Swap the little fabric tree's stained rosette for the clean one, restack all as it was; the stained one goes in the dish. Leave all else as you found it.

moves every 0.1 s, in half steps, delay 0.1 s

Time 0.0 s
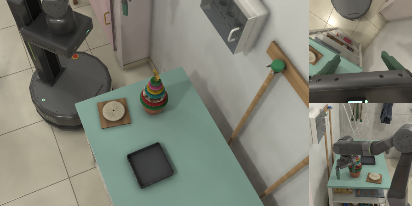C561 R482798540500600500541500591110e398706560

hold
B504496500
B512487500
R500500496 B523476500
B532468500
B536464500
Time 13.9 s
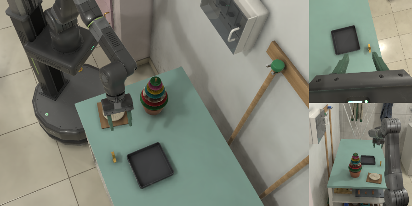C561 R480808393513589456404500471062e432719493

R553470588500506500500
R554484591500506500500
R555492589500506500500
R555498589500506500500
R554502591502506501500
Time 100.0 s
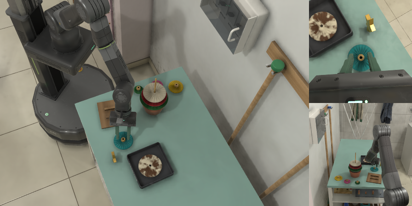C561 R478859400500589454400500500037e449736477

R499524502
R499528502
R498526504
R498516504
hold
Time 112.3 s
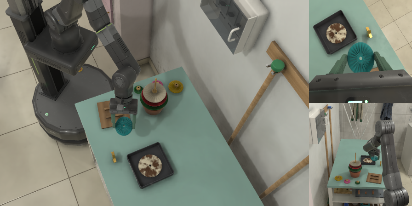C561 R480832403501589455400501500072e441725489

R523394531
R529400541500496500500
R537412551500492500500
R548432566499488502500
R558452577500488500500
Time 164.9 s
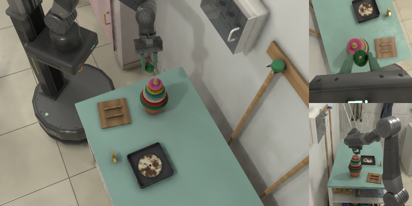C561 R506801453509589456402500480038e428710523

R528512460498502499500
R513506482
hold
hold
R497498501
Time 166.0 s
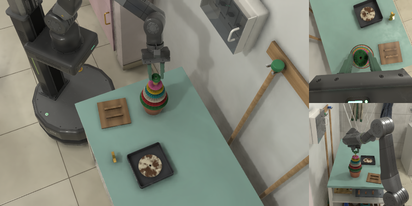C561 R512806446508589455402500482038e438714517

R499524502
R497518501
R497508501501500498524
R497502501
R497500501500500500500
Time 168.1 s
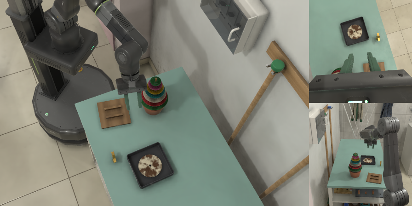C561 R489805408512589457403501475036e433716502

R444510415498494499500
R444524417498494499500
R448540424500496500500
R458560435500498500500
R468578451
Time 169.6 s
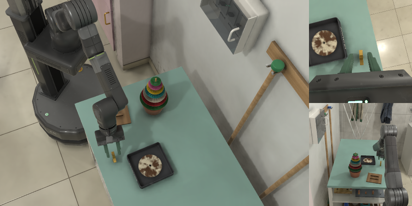C561 R470849377514589457404501471036e439737469

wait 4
R498510504
R498526504
R499546502
R499554502
R501548503
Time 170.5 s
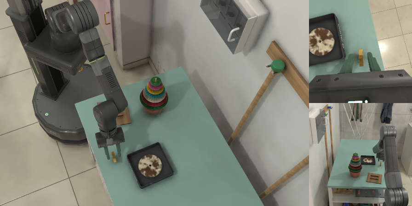C561 R470856377514589457404500471036e441740467

R501530503498498499500
R499516502
R496506503
hold
hold
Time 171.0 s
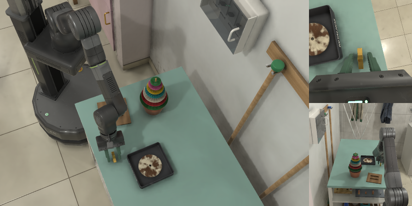C561 R470863377514589457405501470036e443744463

R501498503500500500472
hold
hold
hold
hold
hold
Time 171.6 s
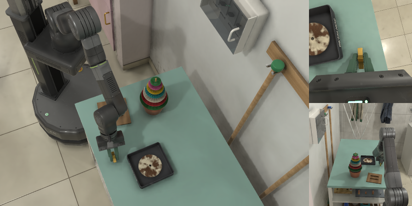C561 R470863377514589457405501470012e443744463

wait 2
R499476502500500500496
R499452502
R500422504
R503402508
R506392512
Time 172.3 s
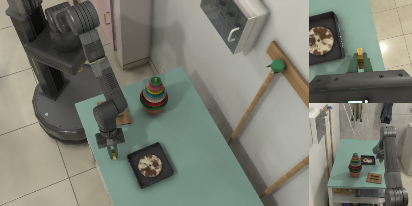C561 R470854377514589457405501470012e440739467

R506392514
R510392520
R515392525
R520396532
R523402540
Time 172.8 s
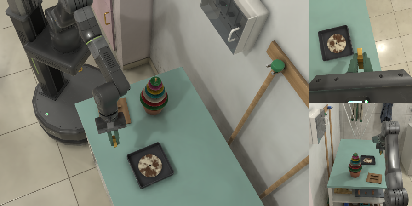C561 R473825381514589457405501470012e434726481

R528408552
R536416560500496500500
R543430572499494502500
R550446580500492500500
R555464589500492500500
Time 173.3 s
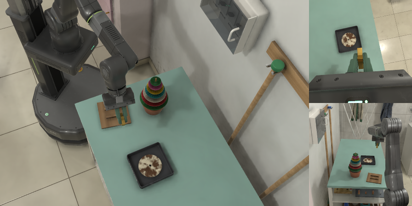C561 R481802396515589457405500468012e430717496

R556478591500494500500
R557490592500494500500
R557498594500494500500
R557500594501492498500
R557500594501490498500
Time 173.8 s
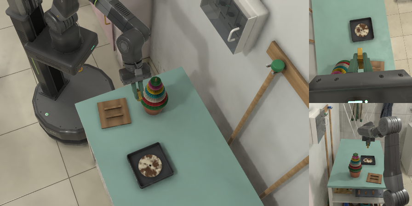C561 R496797420517589457407499462012e429713510

R556502591
R553504588502496501500
R542508569
R528508547
R513504524
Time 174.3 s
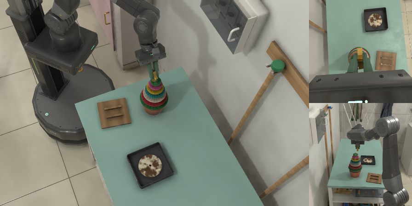C561 R510798443519589459410499457012e431711518

R503500508
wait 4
R497500501
hold
hold
hold
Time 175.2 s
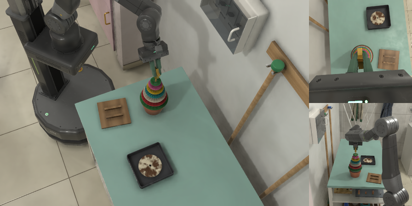C561 R512799446519589459410500457012e431712519

R498508499
R498516499
R497520501
R497518501
R497516501
R497512501
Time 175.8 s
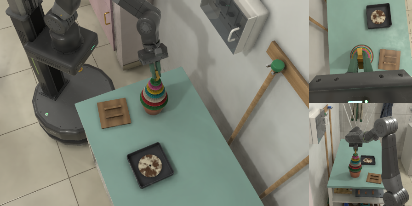C561 R512803446519589459410500457012e433712518

R497510501500500500500
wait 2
R497504501
R497498501
R497496501
hold
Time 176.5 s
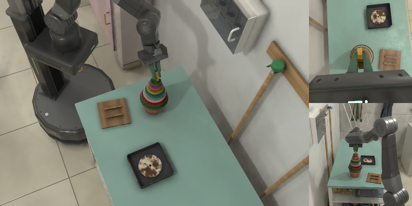C561 R512803446520589459410500457012e433712518

hold
R497496501500500500540
R497496501500500500540
R497496501500500500540
R499496502500500500540
R498496504500500500540
R496498503500500500525
hold
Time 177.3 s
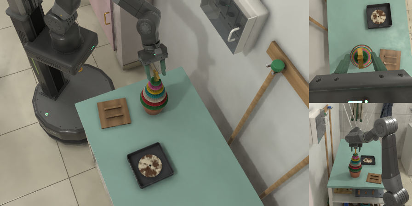C561 R512803446519589459410500457062e433712518

hold
R499490502
R499476502
R499452502
R499428502
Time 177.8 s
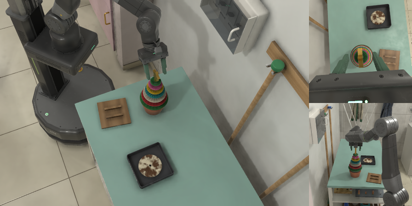C561 R512799446519589459410500457062e432712519

R497414501
R497410501
R497422501
R499442502
R500466500
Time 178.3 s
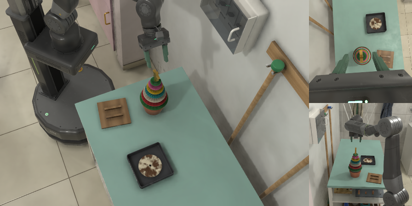C561 R512778446520589459410500457062e426710521

R500486500
hold
R497500501
hold
hold
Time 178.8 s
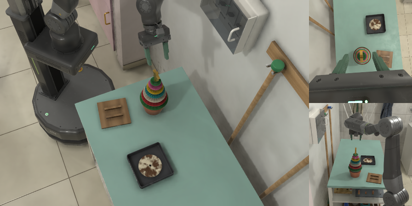C561 R512775446519589459410500457062e426710521

hold
hold
hold
hold
hold
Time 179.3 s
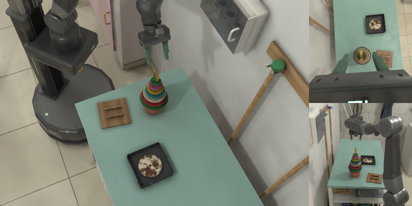C561 R512775446519589459410500457062e426710521

done
